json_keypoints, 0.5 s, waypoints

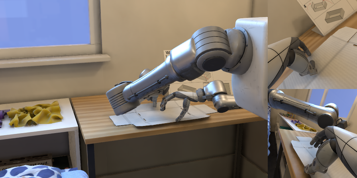R 534 166 811, 6 59 -81, 62 62 49, 66, tips 11 6 134, 25 89 135, 6 89 135, -11 89 131. L 751 156 779, 14 -15 -98, -93 31 -18, 7, tips 20 -46 116, 15 -91 127, 7 -47 76, -11 -43 68. Base. Camera -709 713 1305, 92 -28 -27, -29 -96 -1
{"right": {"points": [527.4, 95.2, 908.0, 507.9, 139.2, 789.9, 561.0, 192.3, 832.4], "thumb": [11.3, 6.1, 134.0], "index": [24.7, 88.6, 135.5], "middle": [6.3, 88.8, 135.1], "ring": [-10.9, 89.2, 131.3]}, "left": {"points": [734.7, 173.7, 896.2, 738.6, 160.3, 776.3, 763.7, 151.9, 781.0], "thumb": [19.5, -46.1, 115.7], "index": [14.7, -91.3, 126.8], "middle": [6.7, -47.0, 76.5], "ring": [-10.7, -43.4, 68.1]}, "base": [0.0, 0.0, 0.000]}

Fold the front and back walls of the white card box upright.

{"right": {"points": [541.5, 92.8, 922.4, 534.9, 145.8, 811.5, 567.3, 180.4, 839.8], "thumb": [16.6, 38.0, 130.0], "index": [24.7, 88.8, 135.5], "middle": [6.3, 88.9, 135.1], "ring": [-10.9, 89.1, 131.3]}, "left": {"points": [734.4, 172.1, 909.9, 715.2, 160.2, 790.2, 754.3, 146.8, 792.5], "thumb": [15.0, -20.5, 122.6], "index": [18.7, -68.6, 117.8], "middle": [6.7, -47.0, 80.1], "ring": [-10.7, -43.4, 71.8]}, "base": [0.0, 0.1, 0.000]}
